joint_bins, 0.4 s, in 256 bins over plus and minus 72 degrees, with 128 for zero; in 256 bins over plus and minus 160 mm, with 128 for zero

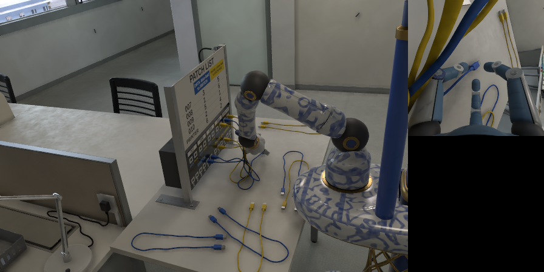R joints -10 55 -29 116 92 -26 45, 459 -298 52, 7 -77 -63, -84 -39 38, 34, tips 0 -25 147, 22 13 147, -22 13 146. Torso joints 563. Base. Camera -5 1121 938, 41 -78 -47, -91 -40 -12

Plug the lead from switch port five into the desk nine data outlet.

132 135 124 128 104 133 150 41 128 132 127 124 126 127 131 126 126 128 128 128 128
